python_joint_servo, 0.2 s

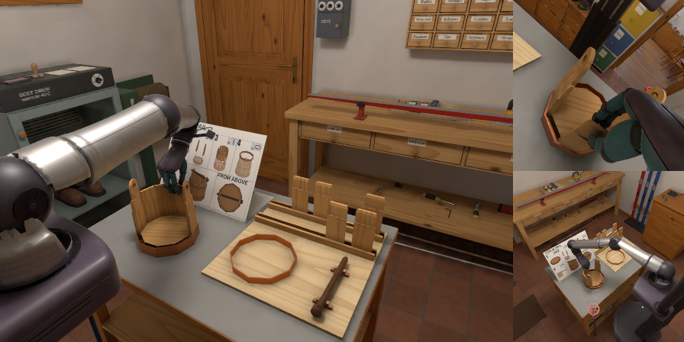R joints -11 89 49 29 -35 107 -154, 565 225 134, -3 -1 -100, -99 -13 3, 4, tips 15 37 124, 23 56 125, 6 56 125, -10 43 56, -22 42 51. Torso joints 842. Base. Camera -75 -509 669, 74 49 -46, 54 -84 -3
arm.servo_j([-0.199, 1.550, 0.849, 0.510, -0.617, 1.875, -2.679])
arm.gripper.move(0.004)
arm.move_thumb(0.015, 0.037, 0.124)
arm.move_index(0.023, 0.056, 0.125)
arm.move_middle(0.006, 0.056, 0.125)
arm.move_ring(-0.010, 0.043, 0.056)
arm.move_little(-0.022, 0.042, 0.051)
torso.move(0.842)
base.move(0.000, 0.000, 0.000)

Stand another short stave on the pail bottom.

arm.servo_j([-0.198, 1.548, 0.849, 0.511, -0.617, 1.876, -2.679])
arm.gripper.move(0.009)
arm.move_thumb(0.015, 0.034, 0.124)
arm.move_index(0.022, 0.059, 0.125)
arm.move_middle(0.006, 0.059, 0.125)
arm.move_ring(-0.010, 0.044, 0.055)
arm.move_little(-0.021, 0.041, 0.052)
